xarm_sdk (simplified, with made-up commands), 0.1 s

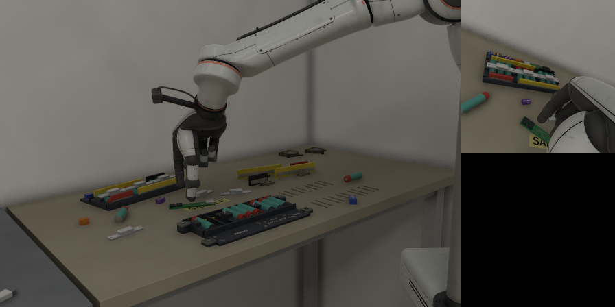R 226 644 871, -3 10 -99, 93 37 1, 56, tips 21 13 177, 21 120 178, 9 62 105, -14 57 93, -31 56 83. Base. Camera -748 472 1149, 98 7 -21, 6 -100 -3
arm.set_servo_cartesian([226.5, 644.4, 870.5, 179.6, -6.3, 111.5])
arm.set_gripper_position(351)
arm.move_thumb(20.7, 13.1, 176.8)
arm.move_index(20.9, 119.7, 178.1)
arm.move_middle(9.2, 61.7, 105.1)
arm.move_ring(-14.4, 57.3, 93.4)
arm.move_little(-30.9, 56.1, 83.4)
base.move(0.0, 0.0, 0.0)

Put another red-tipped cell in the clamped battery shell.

arm.set_servo_cartesian([221.6, 698.0, 869.6, 179.2, -8.9, 105.6])
arm.set_gripper_position(352)
arm.move_thumb(20.8, 13.2, 176.8)
arm.move_index(20.9, 119.9, 178.1)
arm.move_middle(9.3, 62.1, 104.6)
arm.move_ring(-14.5, 57.0, 93.1)
arm.move_little(-29.9, 55.1, 84.4)
base.move(-0.1, 0.1, 0.0)
